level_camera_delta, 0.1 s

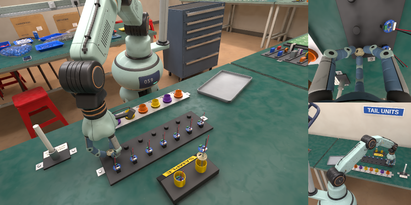R -175 408 342, 0 100 -1, -13 -1 -99, 21, tips 0 -19 146, 16 9 146, -15 9 147. Base. Camera 439, -5 57 82, 100 9 0

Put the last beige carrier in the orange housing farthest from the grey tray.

R500500500500500500485t500502499i497499499m502499499 B500500500
